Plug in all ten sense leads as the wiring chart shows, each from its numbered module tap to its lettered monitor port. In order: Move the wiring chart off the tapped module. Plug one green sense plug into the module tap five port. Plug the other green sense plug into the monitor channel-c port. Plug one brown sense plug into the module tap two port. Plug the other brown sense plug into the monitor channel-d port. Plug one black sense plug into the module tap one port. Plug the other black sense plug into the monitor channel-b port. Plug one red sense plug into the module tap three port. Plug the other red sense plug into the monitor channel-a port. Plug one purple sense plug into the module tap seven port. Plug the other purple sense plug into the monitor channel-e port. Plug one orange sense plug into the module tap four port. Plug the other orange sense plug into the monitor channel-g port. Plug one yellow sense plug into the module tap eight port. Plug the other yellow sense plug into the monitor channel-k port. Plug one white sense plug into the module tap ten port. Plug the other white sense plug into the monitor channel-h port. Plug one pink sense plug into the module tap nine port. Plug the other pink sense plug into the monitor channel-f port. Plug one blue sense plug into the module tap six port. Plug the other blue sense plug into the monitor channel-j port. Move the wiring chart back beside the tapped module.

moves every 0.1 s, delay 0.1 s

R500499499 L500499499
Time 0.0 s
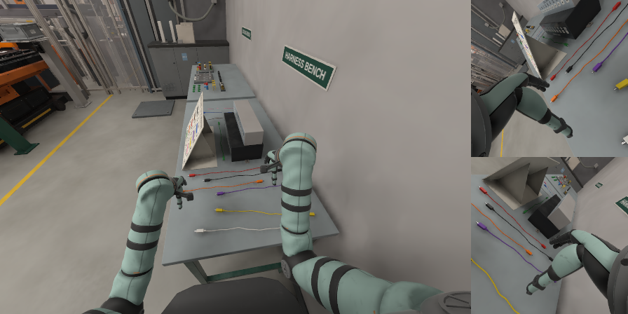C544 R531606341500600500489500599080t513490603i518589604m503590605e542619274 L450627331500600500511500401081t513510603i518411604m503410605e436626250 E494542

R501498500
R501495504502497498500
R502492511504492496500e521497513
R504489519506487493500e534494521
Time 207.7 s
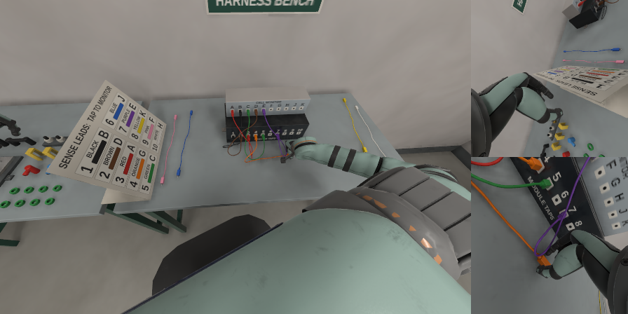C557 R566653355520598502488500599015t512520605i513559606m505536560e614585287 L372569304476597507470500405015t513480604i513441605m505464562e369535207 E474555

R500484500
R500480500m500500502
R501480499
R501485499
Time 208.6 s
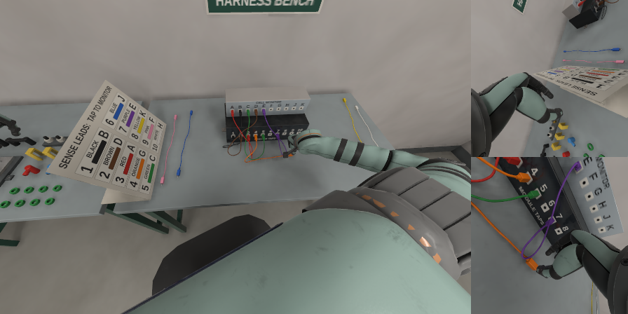C557 R565645355520598502488500599014t512520605i513559606m505536562e617579288 L372569304476597507470500405015t513480604i513441605m505464562e369535207 E474555

R501488498500499500500
R501493498
R501505499
R501508499501500500500
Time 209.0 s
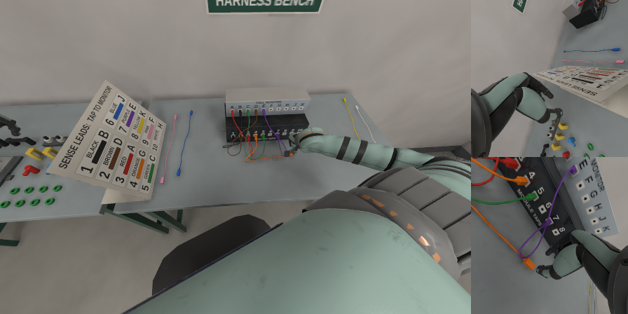C557 R566644355520598502487501599014t512520605i513559606m505536562e617578288 L372569304476597507470500405015t513480604i513441605m505464562e369535207 E474555

R500505499
hold
hold
R500500499
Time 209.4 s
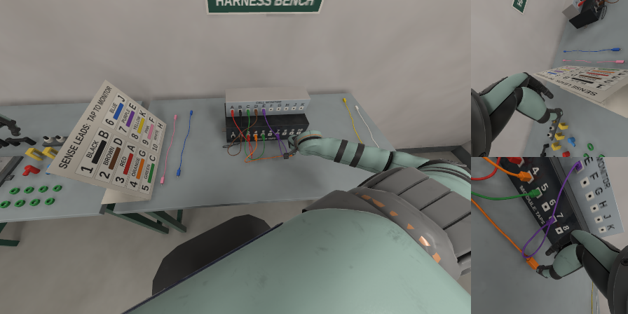C557 R566645355520598503487500599014t512520605i513559606m505536562e617580287 L372569304476597507470500405015t513480604i513441605m505464562e369535207 E474555

R500509499
R500518499
R500518499
R500514498
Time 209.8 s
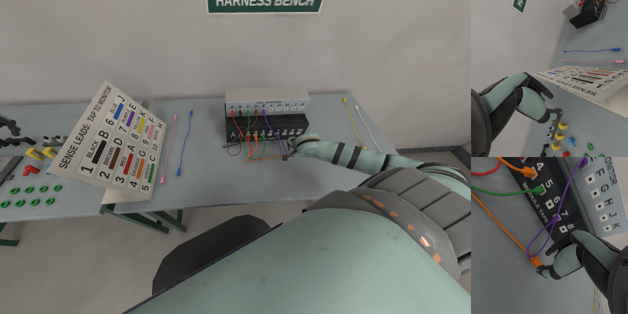C557 R566652355520598503487500599014t512520605i513559606m505536562e615584286 L372569304476597507470500405015t513480604i513441605m505464562e369535207 E474555

R500508499
R500503499
hold
hold
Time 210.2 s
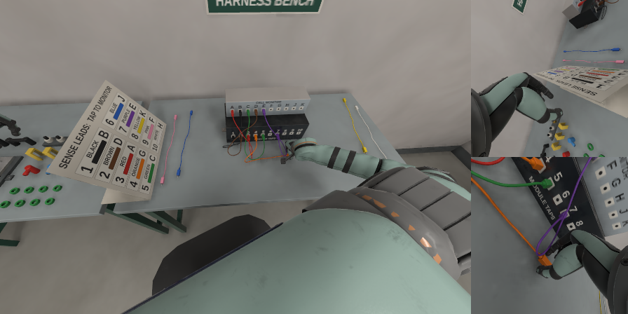C557 R566654355520598503487500599014t512520604i513558606m505536562e614586286 L372569304476597507470500405015t513480604i513441605m505464562e369536208 E474555

R501500499499500501500
hold
R501500499500500500500
hold
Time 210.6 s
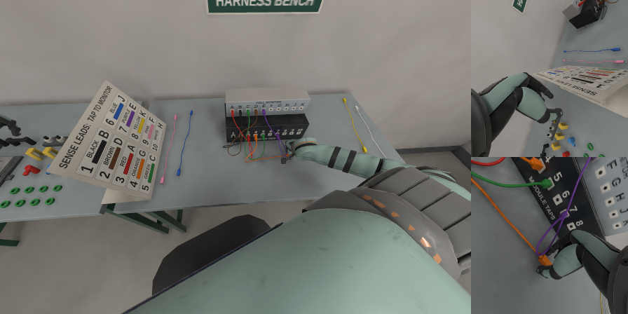C557 R566654355520598503487500599014t512520604i512559606m505536562e614585286 L372569304476597507470500405015t513480604i513441605m505464562e369536208 E474555

Rt501500500
Rt501503500i501496500
Rt500505500i500494500
R501499500
Rt500505500i500493500
Rt500504500i501493500
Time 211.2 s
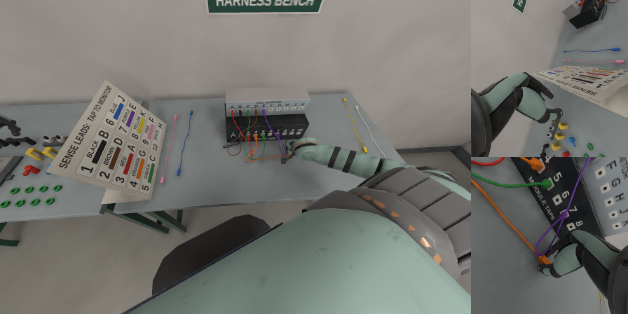C557 R566654355520598503487500599007t512525604i512554606m505536562e614585286 L372569304476597507470500405015t513480604i513441605m505464562e369535207 E474555

Rt500504500i501492499
Rt500504500i501491499
Rt500505500
R501499497t500504499i501494498
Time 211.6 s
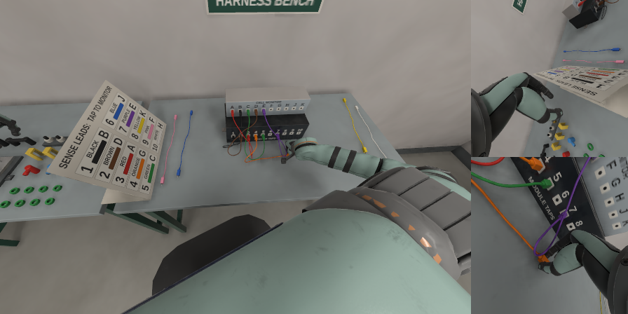C557 R566654355520598503487500599002t513528605i513549606m505536562e614585286 L372569304476597507470500405015t513480604i513441605m505464562e369535207 E474555

R502498487t501510497i502488496m500500498
R502496477t501511497i502487496m500500497
R502490475t501510497i502489497e510489489
R502485477t501510497m500500497
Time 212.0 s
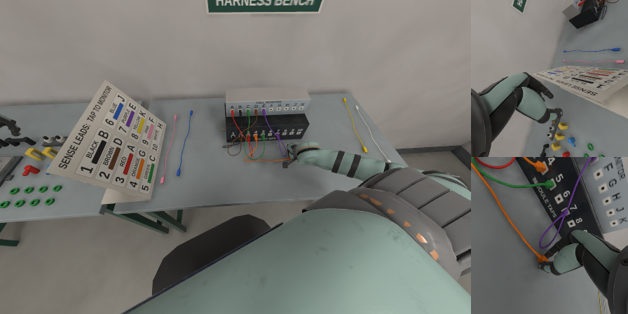C557 R566651346520598503487500599001t512528605i513548606m505536560e617582281 L372569304476597507470500405015t513480604i513441605m505464562e369535207 E474555

R502482482t501511497i502489496m500500497
R501481486
R501488492m500500497
R500495498
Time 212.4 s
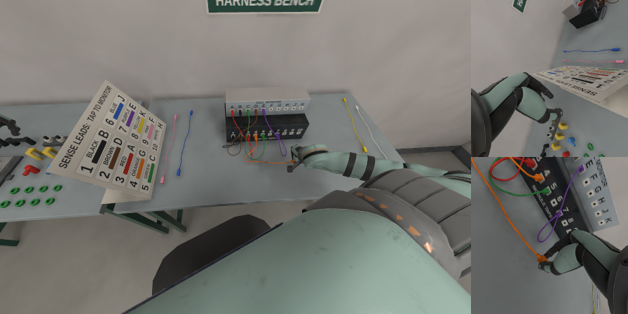C557 R567646341519598503487500599001t512528605i514547606m506536557e621577279 L372569304476597507470500405015t513480604i513441605m505464562e369535208 E474555

Rt501509497i501490497m500500497
Rt501507498i501493498m500501498
R501499499m500501500
Rm500500502
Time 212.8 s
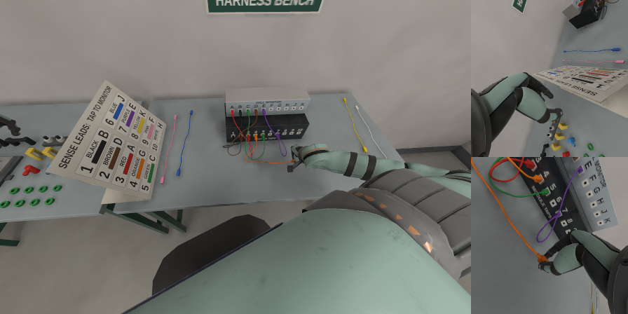C557 R567645341520598502487500599002t513528605i513548606m506537555e621577279 L372569304476597507470500405015t513480604i513441605m505464562e369535207 E474555

R500490502500501500500t501508498i502491497
R498476507500504501500m500500501
R497461513500508503500t501509498m500500499
R495448518500511504500e500479520
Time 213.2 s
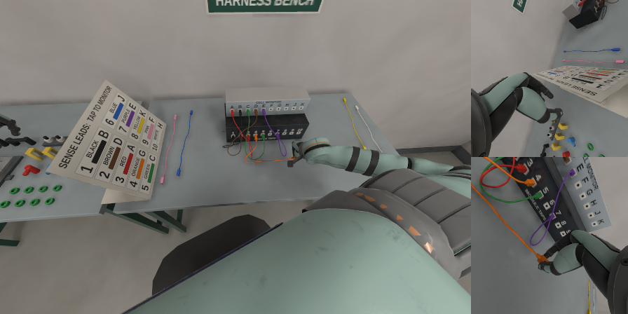C557 R566636344517598501494500600002t513528605i514547606m506537556e621573282 L372569304476597507470500405015t513480604i513441605m505464562e369535208 E474555

R494441518500508506500t501511497i500490497
R495440515500502508500t501512496i501488496m500501498
R495451512499493509500t502513496i502486495e506472499
R494470511499481509500t502514495i503485494e505488491
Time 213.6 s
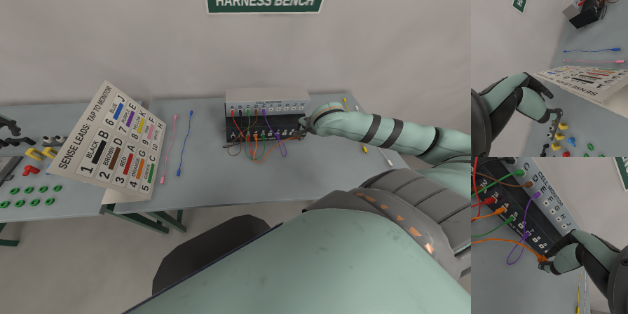C557 R562611352504600499492501600002t513528605i514548606m506538554e623560286 L373569304476597507470500405015t513480604i513441605m505464562e370535207 E474555

R493486515500473507500t502515495i502483493m500500499e502497495
R490495522500470503500e497498509
R488500526500470501500t502516495
R488500527501470500500
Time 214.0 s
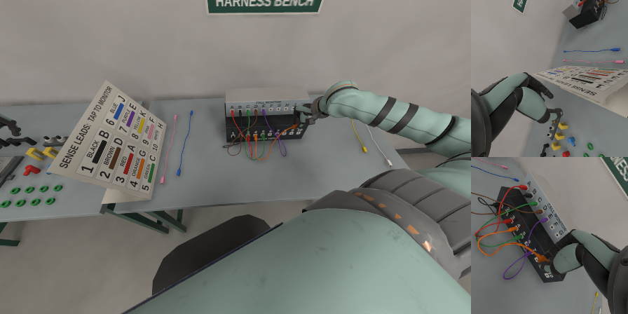C557 R557609362500600499449501586001t512528605i513547606m506538553e622558290 L372569304476597507470500405015t513480604i513441605m505464562e369536208 E474555

R488500527501470500500e487508525
R489501526500470500500e484518526
R490501523501470500500e480524527
R491502520503470499500
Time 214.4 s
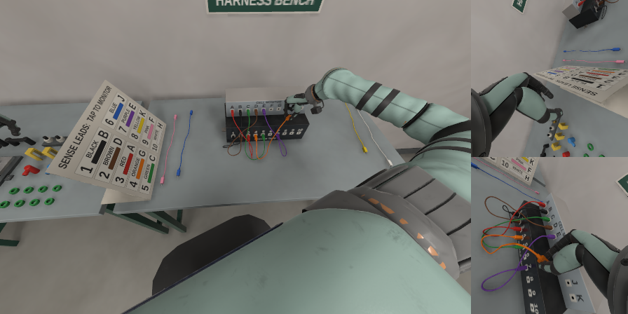C557 R553610373501600500416501554001t512528605i513547606m506538553e615564301 L373569304476597507470500405015t513480604i513441605m505464562e369535207 E474555

R494504517506471498500
R497505514508471497500
R500506510509473497500
R501506508509475498500
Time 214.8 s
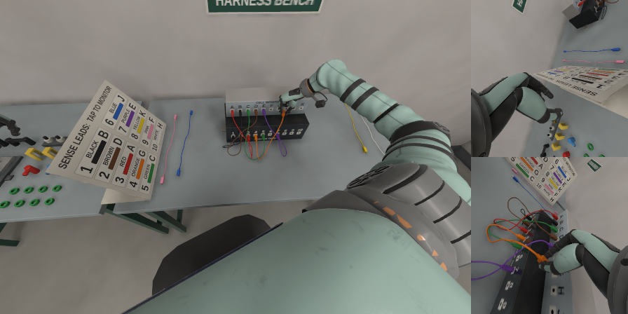C557 R551612379502599511402500519001t512528605i513547606m506538553e607572308 L373569304476597507470500405015t513480604i513441605m505464562e369535207 E474555

R501507507507480499500
R501509508505487499500
R501510509503493499500
R500509510
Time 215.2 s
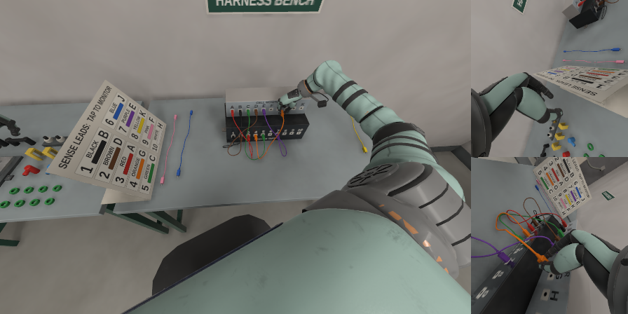C557 R552617384499598519400500496001t512528605i514547606m506538553e601576312 L373569304476597507470500405015t513480604i513441605m505464562e369535207 E474555

R499507507
R500503503
R500500500t502512496i502488496
Rt501508497i501492497
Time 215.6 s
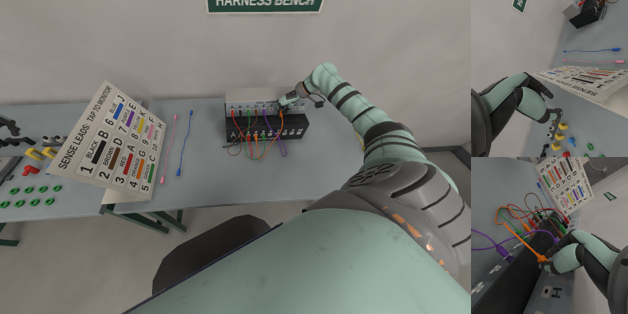C557 R552619386500598519400500496002t512528605i514547606m506538553e599577314 L373569304476597507470500405015t513480604i513441605m505464562e369535207 E474555

Rm500500501
Ri501491497
Rt502509498
R500499501
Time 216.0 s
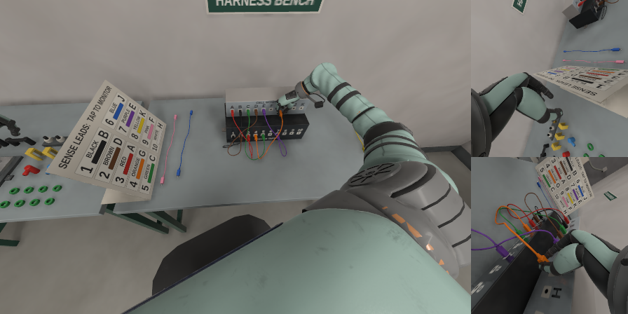C557 R551619386500598519400500496002t513528605i513548606m506538554e599577314 L373569304476597507470500405015t513480604i513441605m505464562e369535207 E474555

R500499503501501501500
R500499505
R500498506501501500500
R500498504
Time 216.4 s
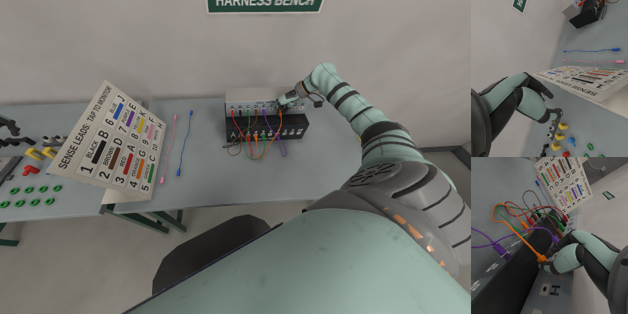C557 R551619389499598520400500497002t513528605i513548606m506538554e597578315 L373569304476597507470500405015t513480604i513441605m505464562e369535207 E474555

Rt500509498i502490497m500500501
Rt500511497i502488496m500499500
Rt500512496i502487495m500500499
Rt500513496i502486495
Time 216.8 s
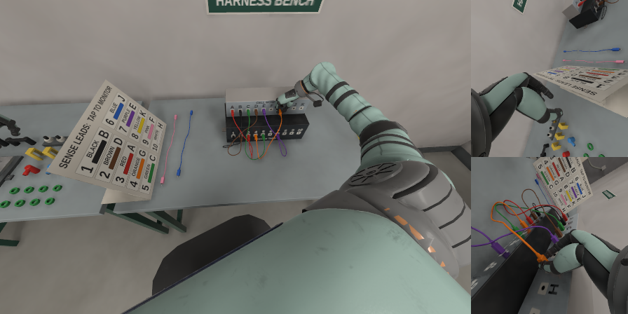C557 R551619389499598520400500497002t513528605i513547606m506537554e597578315 L373569304476597507470500405015t513480604i513441605m505464562e369535207 E474555

R501499502t501521491i504478490
R501499504t503531484i506469482
R501499505t504534482i507467479
R501499506i507466479
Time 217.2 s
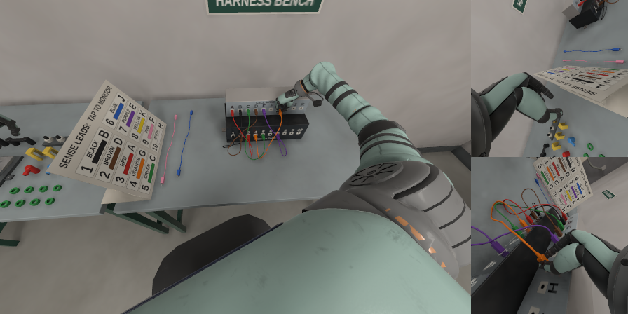C557 R551619391499598520400500497000t514530604i514547606m506538553e596578317 L372569304476597508470500405015t513480604i513441605m505464562e369535208 E474555

R501499507t503532483
R501499507
R502500507
R503501506
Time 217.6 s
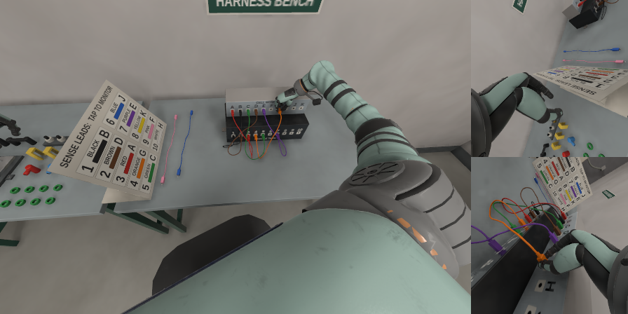C557 R551619392499598520400500497000t514530605i514547606m506538553e594578318 L372569304476597508470500405015t513480604i513441605m505464562e370536208 E474555

R502499505
R502499506
R501499506
hold
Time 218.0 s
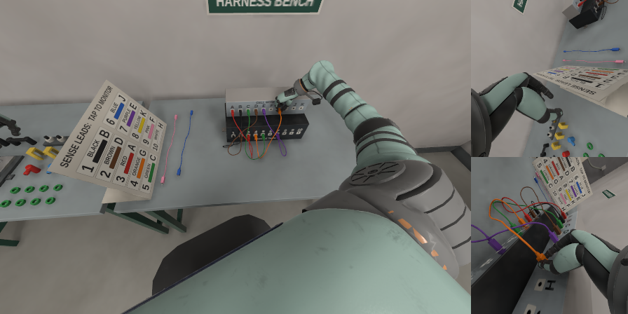C557 R551619393499598520400500497000t515530605i514547606m506538553e594578319 L372569304476597508470500405015t513480604i513441605m505464562e369536209 E474555

R501500506
hold
R501499506
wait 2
R501499502500500500500t500518493i503481492
R501499499t499500500i500499500
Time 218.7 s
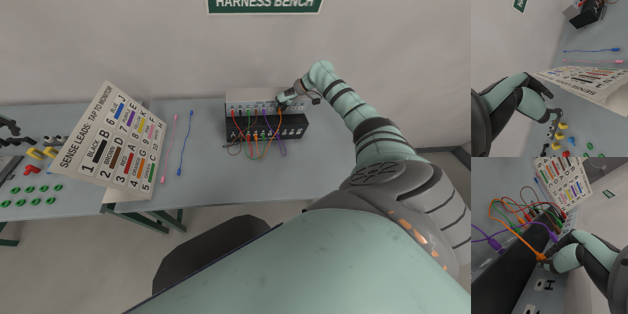C557 R551619392500598520400500497001t515529605i513548606m506538553e594578319 L372569304476597508470500405015t513480604i513441605m505464562e369536208 E474555

R501499499t500499500i500501500
Rt501499500i501501500
Rt500499499i500502499
R500495498t500498499i500502499
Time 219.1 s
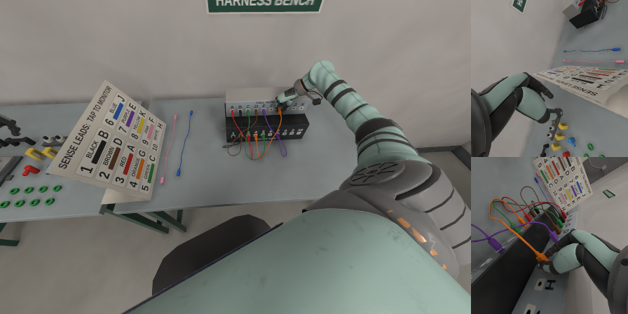C557 R551619392500598520400500497004t516527605i514550606m506538553e595578317 L373569304476597507470500405015t513480604i513441605m505464562e369535207 E474555

R501483494t499492500i499509499m500500502
R501469489t498491500i499511499m500498504
R502459479t498494500i499507499m500499506
R503456471t498498500i499502500m500500505
